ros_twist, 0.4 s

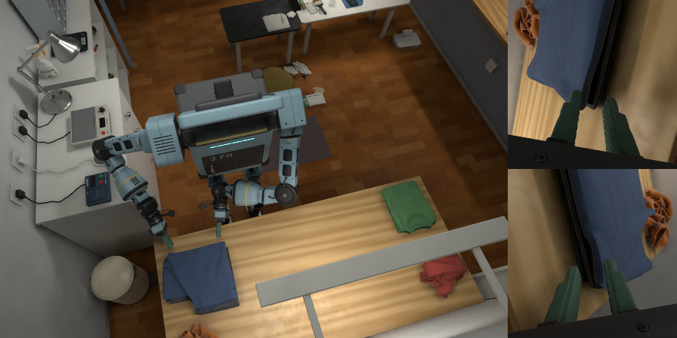R 310 -363 854, 78 27 -56, 58 0 81, 27. L 310 -138 850, 79 -25 -56, -58 0 -81, 25. Base. Camera 763 -71 2414, -43 10 -90, 24 97 -1

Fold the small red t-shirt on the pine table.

right_twist: {linear: {x: -0.005, y: -0.002, z: 0.018}, angular: {x: 0.02, y: 0.09, z: -0.04}}
right_gripper: {position: 0.030}
left_twist: {linear: {x: 0.000, y: 0.015, z: 0.017}, angular: {x: -0.02, y: 0.09, z: 0.02}}
left_gripper: {position: 0.029}
cmd_vel: {linear: {x: 0.000, y: 0.000}, angular: {z: 0.000}}
